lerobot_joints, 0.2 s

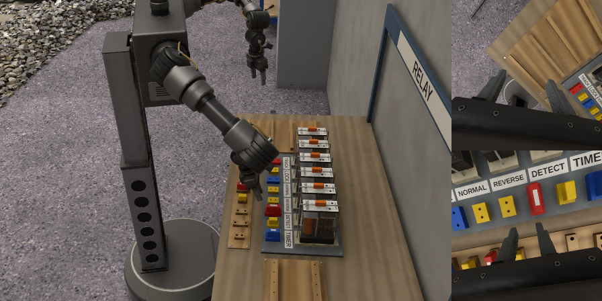R joints 55 44 -110 116 -50 -59 -19, 356 -281 76, 30 -7 -95, -21 -98 0, 32. L joints 94 42 -112 120 -72 -13 8, 454 290 267, 9 4 -99, 38 -93 0, 71. Torso joints 904. Base. Camera 102 -1559 1255, 8 80 -60, 99 -12 -3
{"right_j1.pos": 55.0, "right_j2.pos": 43.5, "right_j3.pos": -109.9, "right_j4.pos": 116.1, "right_j5.pos": -50.4, "right_j6.pos": -58.6, "right_j7.pos": -18.6, "right_grip.pos": 29, "left_j1.pos": 93.5, "left_j2.pos": 41.8, "left_j3.pos": -112.4, "left_j4.pos": 119.7, "left_j5.pos": -72.1, "left_j6.pos": -13.3, "left_j7.pos": 8.3, "left_grip.pos": 64, "t1.pos": 904.2, "forward.pos": 0.0, "left.pos": 0.0, "turn_left.pos": 0.0}

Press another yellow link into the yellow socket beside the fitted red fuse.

{"right_j1.pos": 51.5, "right_j2.pos": 35.5, "right_j3.pos": -111.1, "right_j4.pos": 118.6, "right_j5.pos": -63.8, "right_j6.pos": -65.7, "right_j7.pos": 0.0, "right_grip.pos": 29, "left_j1.pos": 93.6, "left_j2.pos": 41.9, "left_j3.pos": -112.4, "left_j4.pos": 119.7, "left_j5.pos": -72.2, "left_j6.pos": -13.1, "left_j7.pos": 8.2, "left_grip.pos": 64, "t1.pos": 903.0, "forward.pos": 0.0, "left.pos": 0.0, "turn_left.pos": 0.0}
